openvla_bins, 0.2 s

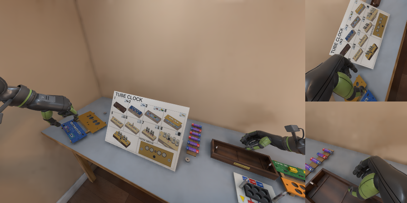R 475 218 561, -64 60 48, 25 -43 87, 30, tips 15 24 125, 20 69 125, 5 69 126, -13 70 122, -28 72 109. L -345 80 441, -15 71 68, -85 26 -46, 25, tips 15 -19 124, 15 -75 125, 6 -43 74, -10 -40 66, -21 -39 59. Base. Camera 1339, 0 -86 -52

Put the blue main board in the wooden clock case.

133 112 117 128 128 128 81 128 128 128 128 128 128 128 128 128 128 128 128 128 128 128 128 128 128 128 128 128 67 128 128 128 128 128 128 128 128 128 128 128 128 128 128 128 128 128 128
